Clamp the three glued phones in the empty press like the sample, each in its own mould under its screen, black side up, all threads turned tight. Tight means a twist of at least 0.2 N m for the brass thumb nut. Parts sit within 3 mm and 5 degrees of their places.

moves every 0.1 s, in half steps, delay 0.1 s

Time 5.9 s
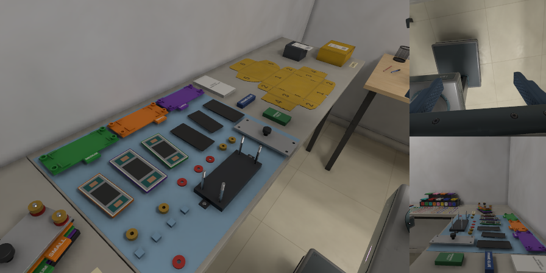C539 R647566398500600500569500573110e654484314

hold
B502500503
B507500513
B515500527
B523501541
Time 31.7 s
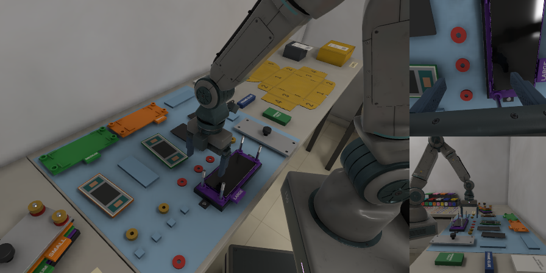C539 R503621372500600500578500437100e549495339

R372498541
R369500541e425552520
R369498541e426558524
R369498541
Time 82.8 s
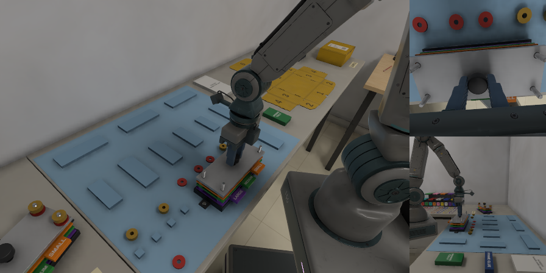C539 R529615369500600500563500578029e573486340

hold
R500496500
R497478500
R490460498
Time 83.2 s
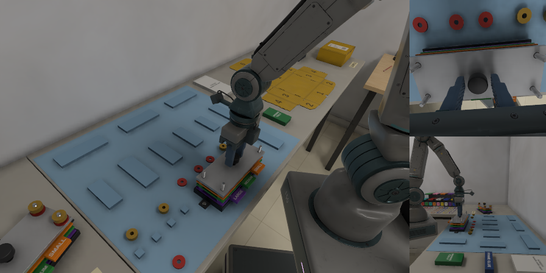C539 R529614369500600500563500578040e574486340

R462466493
R426484487500502500500
R398502482
R388510480500502500500
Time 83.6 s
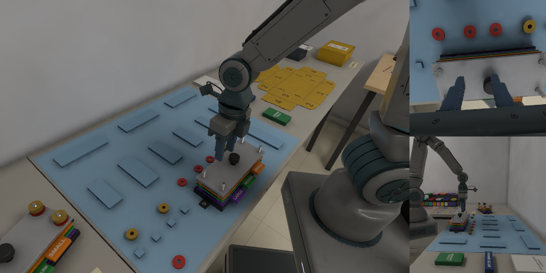C539 R515609367500600500563500577040e570487339

R388522480
R394534481501502502500
R429560487
R468578493
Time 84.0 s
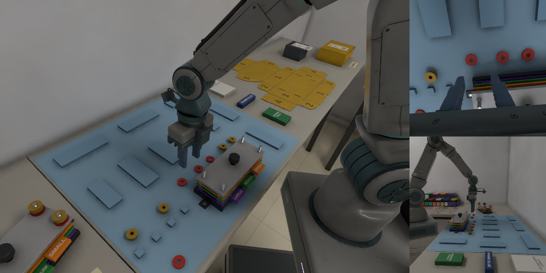C539 R496614364500600500564500577040e555492338

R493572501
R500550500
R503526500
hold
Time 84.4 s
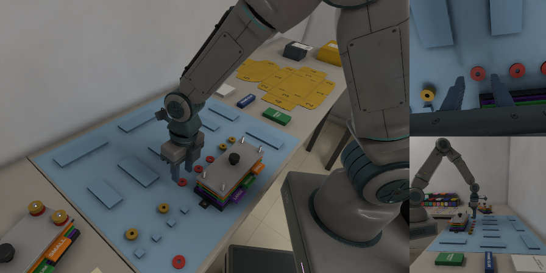C539 R494627363500600500564500576040e543498339

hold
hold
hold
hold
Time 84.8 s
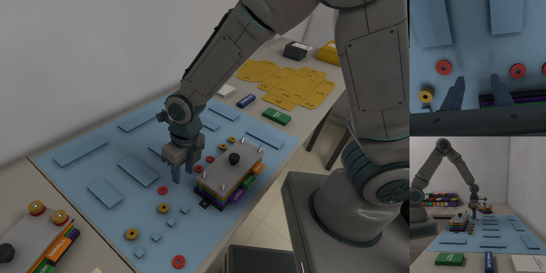C539 R494627363500600500564500577040e542499339

R493482495
R484470490
R461484476500502500500
R446512465
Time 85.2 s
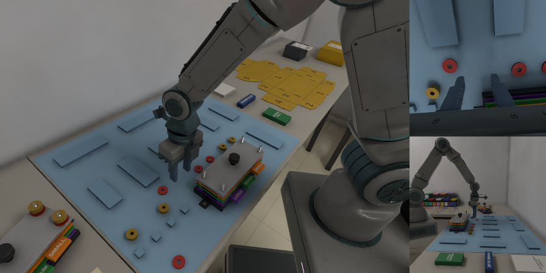C539 R492623362499600500564500577040e544498338

R443524464499504498500
R458518473
R477508485
hold
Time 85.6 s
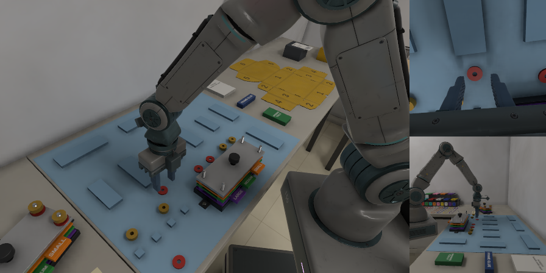C539 R482627355500600500566500575040e536503335

hold
hold
hold
R500516500
R500530500
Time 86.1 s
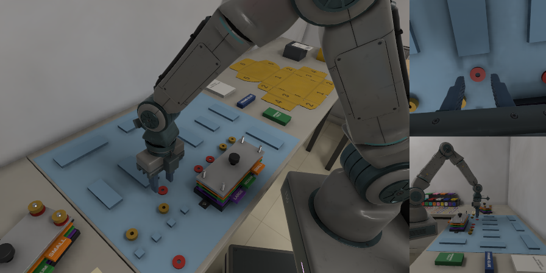C539 R482627355500600500566500575040e536503335

R500534500
R500522500
R500512500
hold
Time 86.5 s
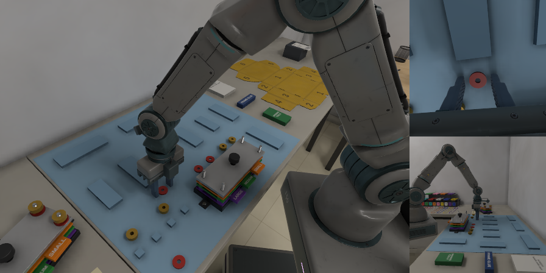C539 R482633355500600500566500575040e533506335

hold
hold
R500500500500500500483
hold
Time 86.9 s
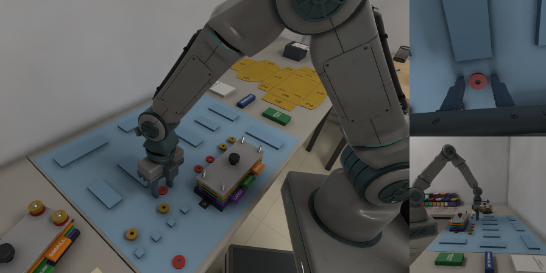C539 R481633355500600500566500575038e532506335

hold
hold
R503486500
R504464499500500500496
R516444500
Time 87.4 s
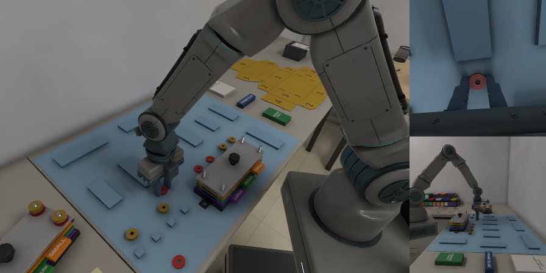C539 R482632355500600500566500575026e535504335

R537434500
R561430503
R581424502
R589422503
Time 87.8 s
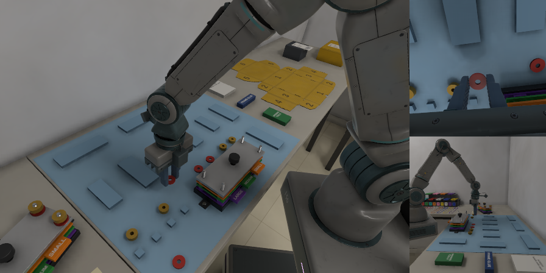C539 R491618356500600500566500575026e550494334

R591424501
R574450503
R544492502
R517518501
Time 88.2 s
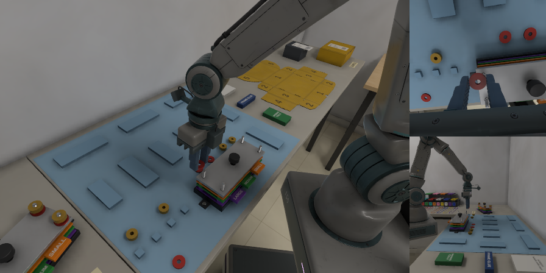C539 R507606356499600500566501575026e568487335

R503516500
hold
R500500500
hold
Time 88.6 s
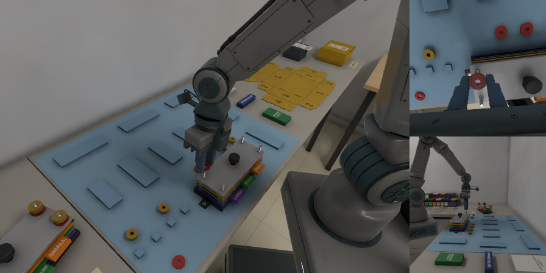C539 R508608356500600500566500575026e567488335

R500506500
R500516500
R500526500
R498530501
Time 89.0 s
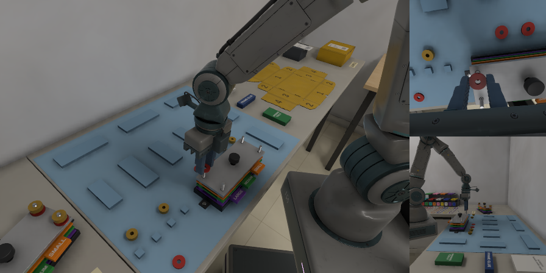C539 R508610356500600500566500575026e566488335

R500532500
R500530500
R500524500
hold
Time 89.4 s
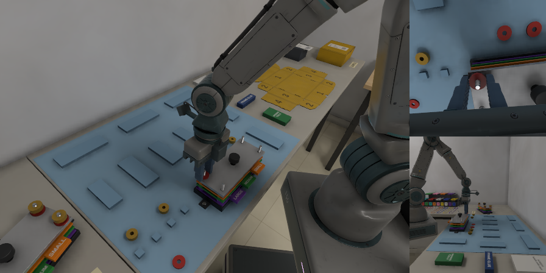C539 R508617356500600500566500575026e559490335

hold
hold
R500500500500500500514
hold
hold
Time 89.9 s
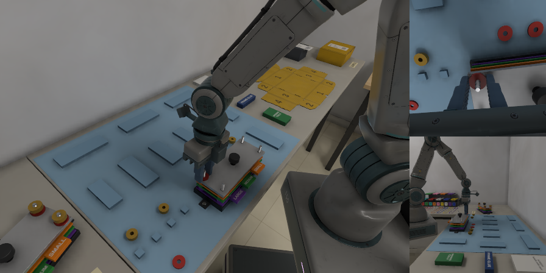C539 R508617356500600500566500575031e559490335

hold
R500488500
R500466500
R495454485
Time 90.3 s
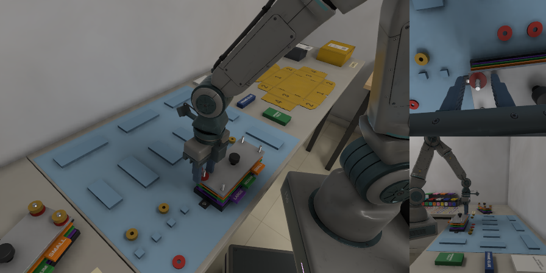C539 R508615356500600500566500575040e562489335

R492460462
R484482432500502500500
R477504406
R474520390
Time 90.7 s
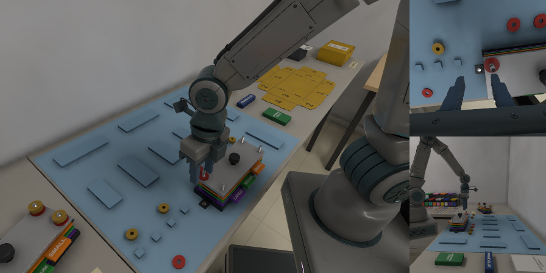C539 R506610346500600500567500574040e566488333

R472524384
R470524386500502500500
R470524386
R475534400498502501500
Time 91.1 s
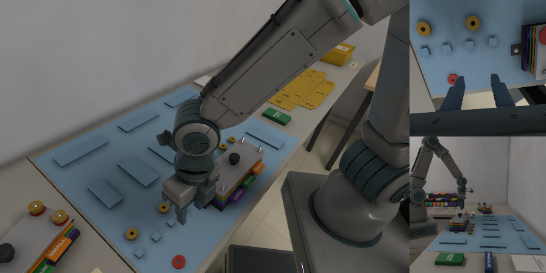C539 R500614323500600501567499574040e560490325

R483548425
R491556455
R496550480
R499534496
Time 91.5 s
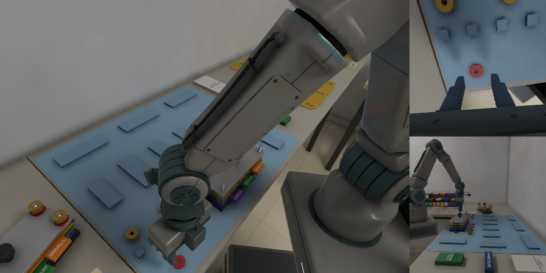C539 R496624309500600500568500574040e551495317

R500516503
hold
hold
hold
R500516500
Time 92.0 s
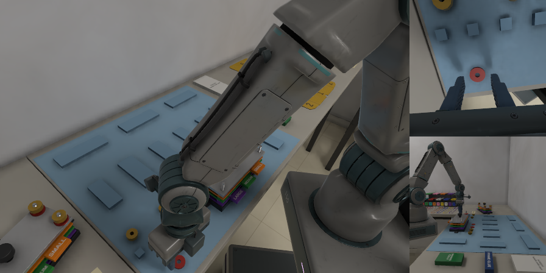C539 R496627309500600500568500574040e548497316

R499530498
R500534500
R500524500
hold
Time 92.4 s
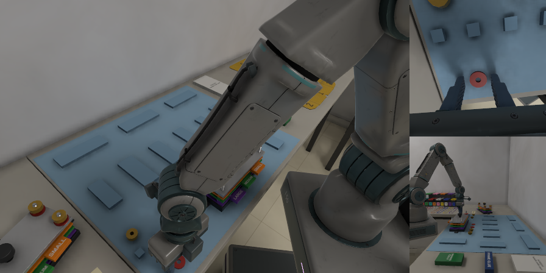C539 R496633309500600500568500574040e543500315

hold
hold
hold
R500500500500500500483
hold
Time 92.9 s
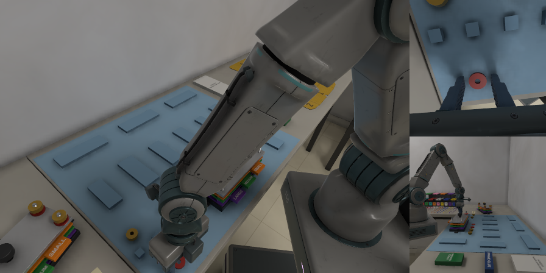C539 R496633309500600500568500574040e543500315

hold
hold
R501488504500500500496
R505468509
R518450527
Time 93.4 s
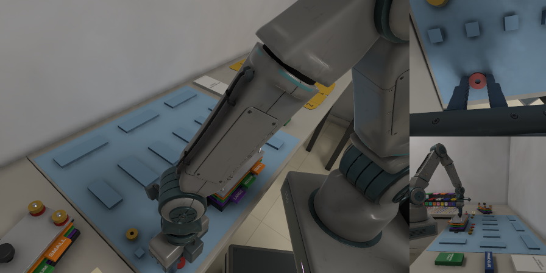C539 R496633309500600500568500574027e544500315

R534444552
R547442576
R553440586
R556440589
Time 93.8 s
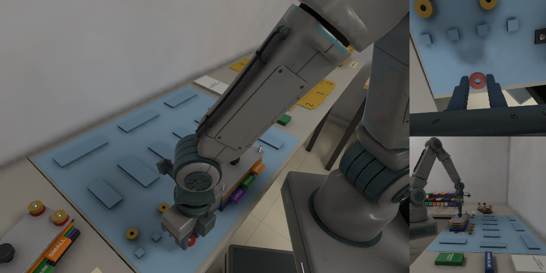C539 R502622318499600500568501574027e555493322

R556440589
R554442588
R553442586
R543464569
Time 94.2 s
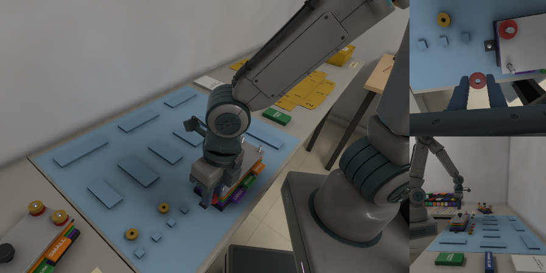C539 R514610337499600499568501574027e573486332

R525502542
R509524516
R501518504
hold
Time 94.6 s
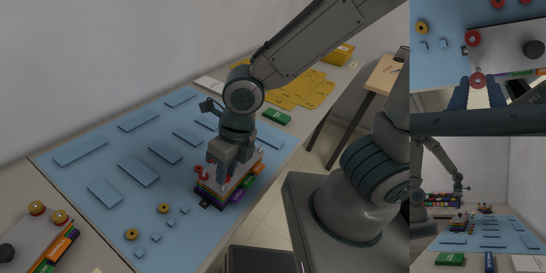C539 R520608346500600500568500573027e579485335

R500500500
hold
hold
R500510500
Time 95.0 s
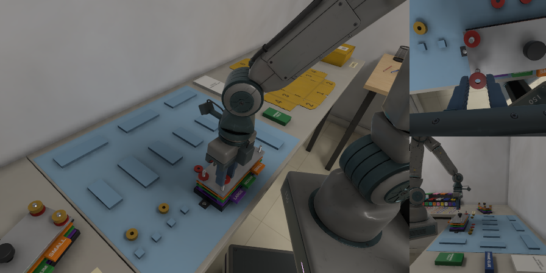C539 R520608346500600500568500573027e579485335

R500522500
R500530500
R500532500
R500530500
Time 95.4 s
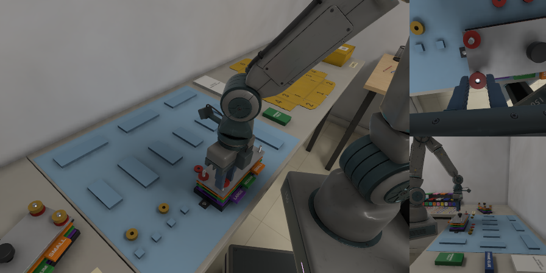C539 R520612346500600500568500574027e575486334

R500528500
R500518500
hold
hold
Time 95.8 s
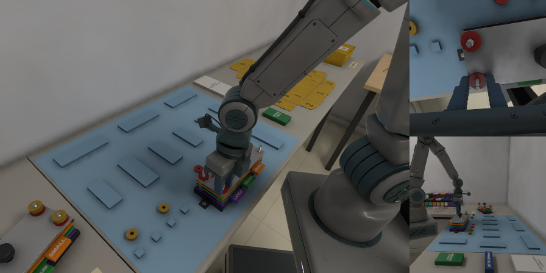C539 R520617346500600500568500573027e569487334

R500500500500500500514
hold
hold
hold
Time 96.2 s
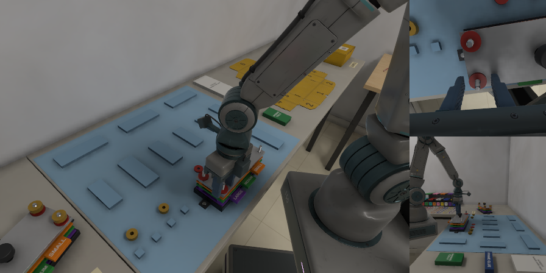C539 R520617346500600500568500573041e569487334

R500496500
R498476501
R497456505
R488452526
R476466552
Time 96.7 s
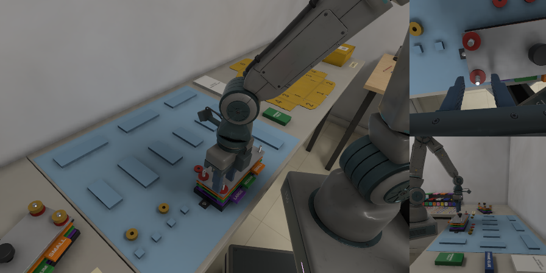C539 R520612347500600500568501574041e574486334

R461488581500502500500
R453506601
R449518610502502499500
R452530604502502499500e409532523
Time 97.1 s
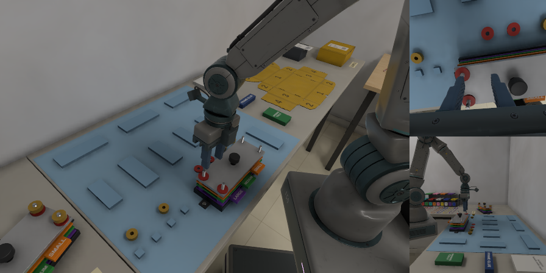C539 R512610364500600500568501573041e569487337

R466558571500502500500
R483580536
R496576511
R500554503
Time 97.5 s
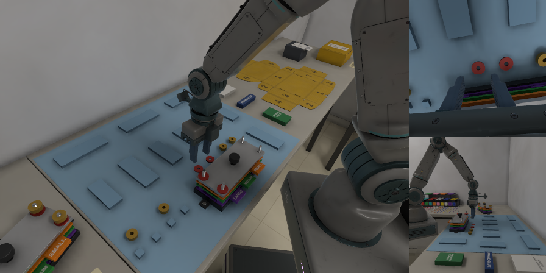C539 R506624377500600499569500572041e548496343

R500526500
hold
R502500499
hold
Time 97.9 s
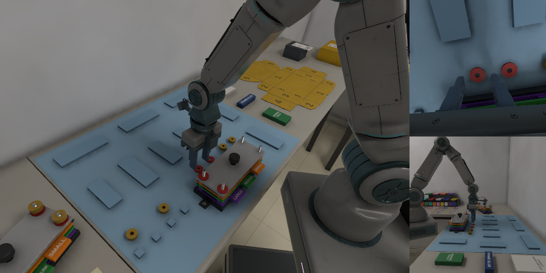C539 R506627377500600500569500572041e545497344

R499504498
R499516498
R500530500
R501532502
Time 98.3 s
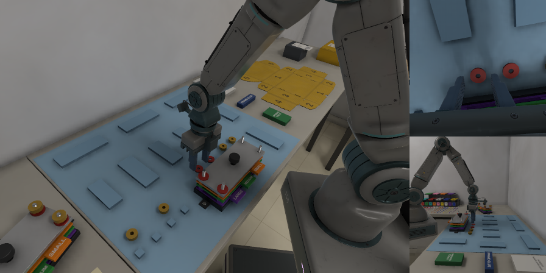C539 R506629377500600500569501572041e545498344

R501524502
hold
hold
R500500500
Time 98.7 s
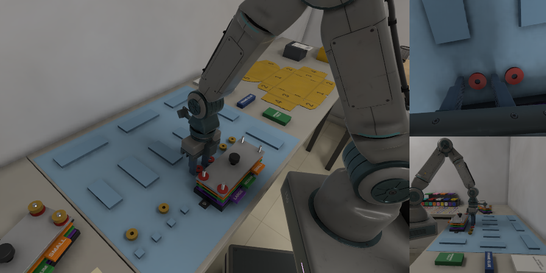C539 R506633377500600500569501572041e541500346

hold
R500500500500500500483
hold
hold
hold
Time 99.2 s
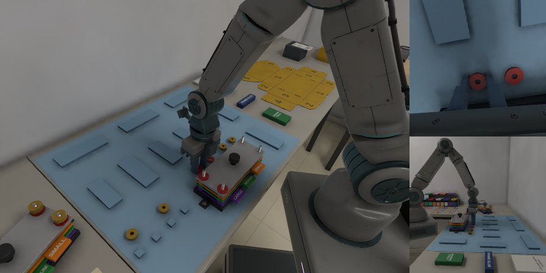C539 R506633377500600500569501572026e541500346

R500496500500500500497
R500470500
R503438500
R515408505
R534400515
